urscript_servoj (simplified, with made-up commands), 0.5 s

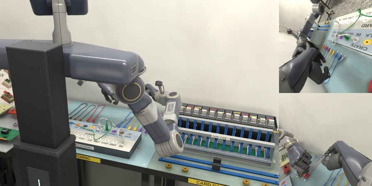R joints 54 34 -61 80 107 -57 -15, 532 -83 167, -11 92 -39, 92 24 30, 0, tips 14 39 123, 16 58 126, 7 46 63, -11 43 56, -22 42 51. L joints 34 83 -99 85 115 -51 -81, 489 20 118, 29 -14 -95, 39 92 -1, 5, tips 17 -33 107, 18 -62 108, 6 -43 74, -10 -40 66, -21 -39 60. Torso joints 559. Base. Camera -829 -551 787, 88 28 -39, 31 -95 1
right: servoj([0.9361, 0.6000, -1.0714, 1.3965, 1.8604, -0.9920, -0.2694])
right: rq_move(255)
right: set_thumb([0.014, 0.039, 0.123])
right: set_index([0.016, 0.058, 0.126])
right: set_middle([0.007, 0.046, 0.063])
right: set_ring([-0.011, 0.043, 0.056])
right: set_little([-0.022, 0.042, 0.051])
left: servoj([0.5937, 1.4412, -1.7210, 1.4784, 2.0148, -0.8840, -1.4192])
left: rq_move(241)
left: set_thumb([0.017, -0.033, 0.107])
left: set_index([0.018, -0.062, 0.108])
left: set_middle([0.006, -0.043, 0.074])
left: set_ring([-0.010, -0.040, 0.066])
left: set_little([-0.021, -0.039, 0.060])
set_torso([0.559])
set_base([0.000, 0.000, 0.0000])

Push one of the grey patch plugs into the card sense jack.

right: servoj([0.9354, 0.5989, -1.0716, 1.3950, 1.8605, -0.9920, -0.2715])
right: set_thumb([0.019, 0.065, 0.111])
right: set_index([0.022, 0.028, 0.111])
right: set_ring([-0.011, 0.043, 0.055])
right: set_little([-0.021, 0.041, 0.051])
left: servoj([0.4690, 1.4241, -1.8618, 1.3930, 2.0066, -0.7712, -1.0424])
left: set_thumb([0.017, -0.032, 0.107])
set_base([0.000, 0.000, -0.0001])
